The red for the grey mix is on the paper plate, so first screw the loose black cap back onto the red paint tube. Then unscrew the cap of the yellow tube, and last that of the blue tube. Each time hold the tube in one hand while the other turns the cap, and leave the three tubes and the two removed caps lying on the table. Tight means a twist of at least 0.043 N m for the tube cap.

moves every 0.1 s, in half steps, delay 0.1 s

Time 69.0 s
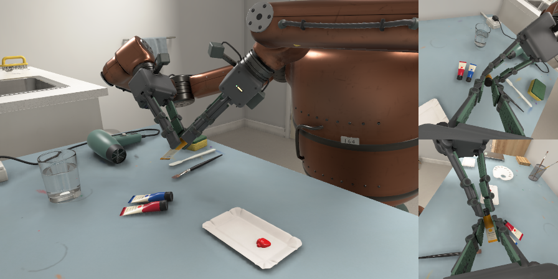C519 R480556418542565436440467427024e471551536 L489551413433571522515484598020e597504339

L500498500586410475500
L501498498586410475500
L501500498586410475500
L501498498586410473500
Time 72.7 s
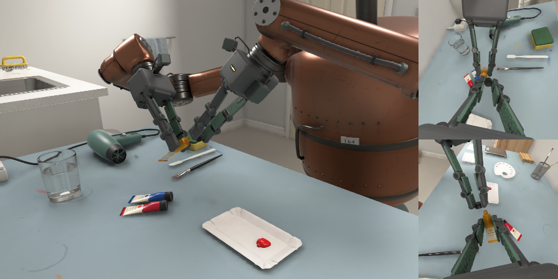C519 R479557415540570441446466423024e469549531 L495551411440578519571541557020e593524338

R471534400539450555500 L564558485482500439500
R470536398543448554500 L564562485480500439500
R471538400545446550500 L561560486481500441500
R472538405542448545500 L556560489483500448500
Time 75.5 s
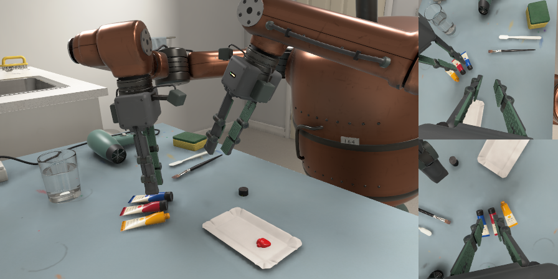C519 R468570400508600499489500401030e470523485 L501553410451586516576533555034e591521339

R498500525 L468452507509508539500
R499500508501504498500 L487478502
R499500502
hold
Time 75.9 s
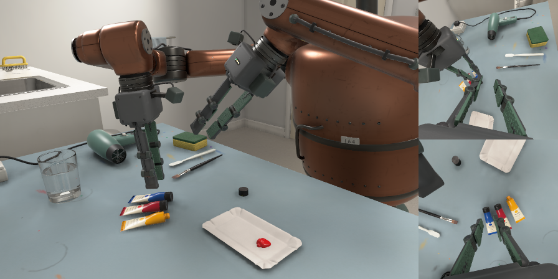C519 R468570403508600498485500401030e469523488 L497547411438576521572544554034e595523337

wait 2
L500500500
hold
L499502502
L499502502
hold
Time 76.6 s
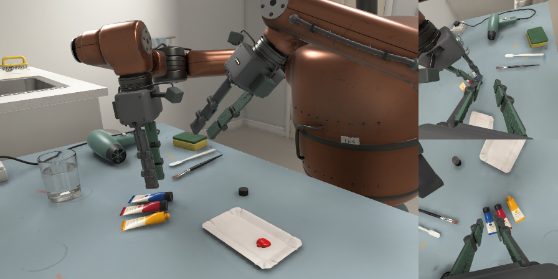C519 R468570403509600498485500401030e469523488 L497547411438576521572544554034e595524337

hold
hold
R502514501 L493488502485520514500
R502528501 L489480503469540526500
R502544501 L489482503447564533500
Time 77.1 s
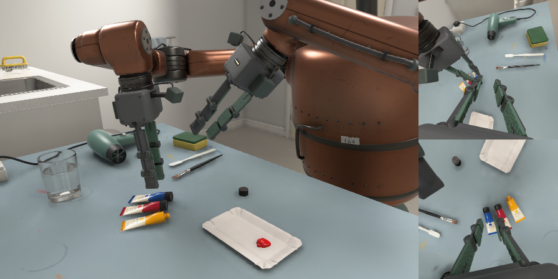C519 R468570403508600498485500401030e469523488 L496547411438575521572546552034e595524337

R500546500 L494490500433576531500
R500540500 L497498501426582528500e509480497
R499526502 L499498502422584527500
L502498501420584527500
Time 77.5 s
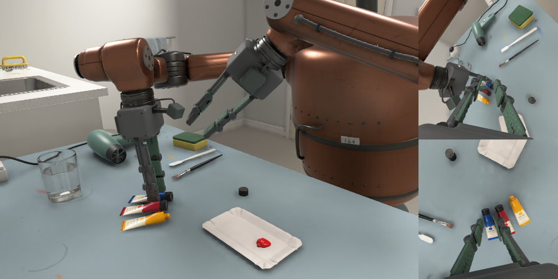C519 R468579403509600499485500401030e469528489 L495545411433571523570570489034e598521336

L502498501420584527500
R500500500 L502500501420584527500
R500500500500502500489 L500500500420586527500
L502500501419586528500
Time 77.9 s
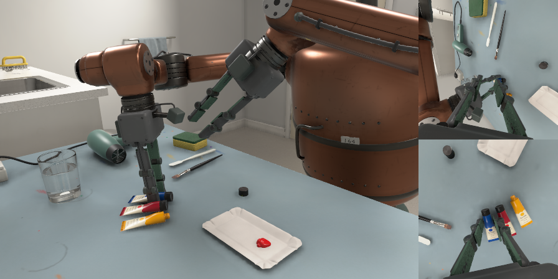C519 R468580403509600498485500401030e469528489 L495545411433571522536557427034e598518336

L500498500419586528500
L502498501421584529500
R502496501 L500498500420584527500
R502484501 L502500501420584527500
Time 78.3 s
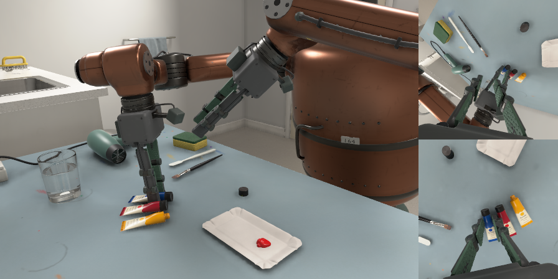C519 R468580403509600498484500401023e469528489 L495545411433571523489521403034e599517336

R502466501 L500498500420584527500
R503448505495502496495 L502498501420586527500e504484499
R508440509490506492500 L502498501420586527500
R515442519478512484500 L501500503420586527500
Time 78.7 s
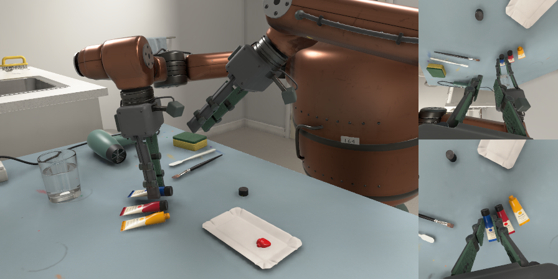C519 R468575403509600498484499401022e469526489 L495545411433571523443470424034e599515336

R522450528469520477500 L499500502421584529500
R528456536459526470500 L500500500421584529500
R531462540455528464500 L500500500420584527500
R533464540452528459500 L500498500420584527500
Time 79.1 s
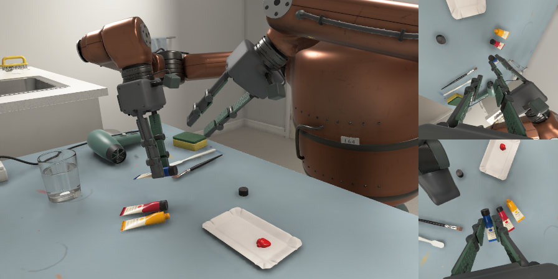C519 R472565408521595476470483406022e466530509 L495545411433570523427432493034e600513336

R534464543455528456500 L500498500420584527500e501482503
R531464540457524457500 L500500500420586527500
R529468535462522460500 L502500501419586528500
R523476526470516469500 L501498503419586528500
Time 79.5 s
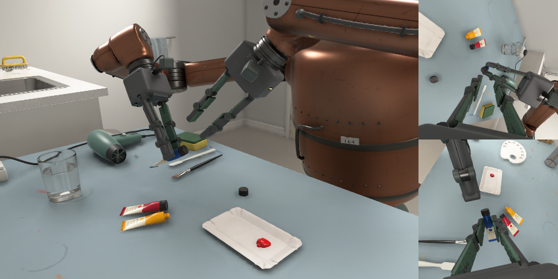C519 R477560414534580450451470418022e467538527 L495545411433571523448433553034e601511336

R515484518480510477500 L502500501419584528500
R510492509 L502498501420584527500
L503500499420582527500
R502500501 L500500500425580524500
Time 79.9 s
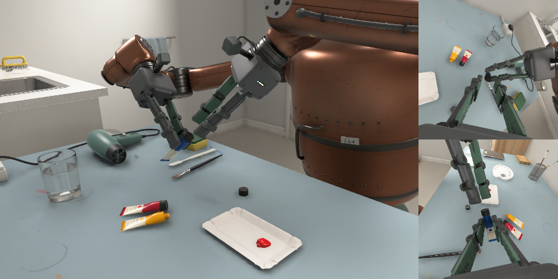C519 R480556418541565436440467427022e470545539 L495545411433571523504473596034e601509336

L500500500431572524500
L500498500448556517500
L500498500464538514500
L502498501481520506500
